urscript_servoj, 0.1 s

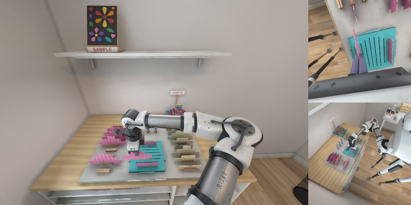R joints 54 106 -85 129 -75 85 -15, 601 73 130, 0 -2 -100, 100 0 0, 0. Torso joints 641. Base. Camera 261 -4 619, 87 -3 -49, -4 -100 0
servoj([0.9408, 1.8459, -1.4871, 2.2433, -1.3092, 1.4848, -0.2686])
rq_move(254)
set_torso([0.641])
set_base([0.000, 0.000, 0.0000])

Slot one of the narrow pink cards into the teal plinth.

servoj([1.0400, 1.8237, -1.5097, 2.2498, -1.3447, 1.4864, -0.3633])
rq_move(255)
